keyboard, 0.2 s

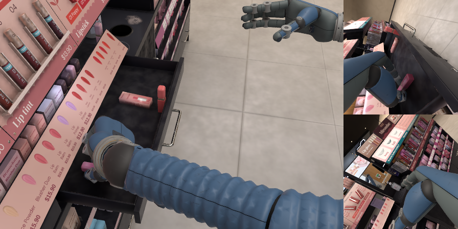R 285 574 944, -94 6 -33, -32 12 94, 154, tips 26 -17 196, 37 167 199, 7 168 200, -22 168 194. L -203 748 533, -59 80 10, -16 1 -99, 6, tips 27 -52 197, 29 -99 199, 11 -70 102, -18 -66 92. Camera 773, 0 72 69, 100 0 0

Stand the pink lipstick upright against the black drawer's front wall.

L> r6 w1 x4 thumb 0 -3 -1 index -1 3 0 middle 0 -1 -1 ring -1 -1 -1
